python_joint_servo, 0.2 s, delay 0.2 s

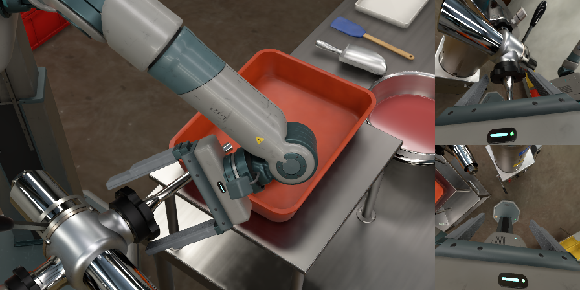R joints 140 13 -84 98 -39 97 -89, 362 30 367, 0 0 -100, 0 -100 0, 128. L joints 124 15 136 79 64 112 85, 585 386 146, -1 -89 -45, -51 -38 77, 110. Torso joints 868. Camera 1138 465 944, -65 6 -76, 11 99 -2
right.servo_j([2.438, 0.227, -1.469, 1.715, -0.686, 1.698, -1.547])
right.gripper.move(0.128)
left.servo_j([2.156, 0.259, 2.371, 1.373, 1.112, 1.959, 1.476])
left.gripper.move(0.110)
torso.move(0.868)

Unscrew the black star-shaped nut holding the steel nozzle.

left.servo_j([2.264, 0.168, 2.307, 1.564, 1.148, 1.738, 1.175])
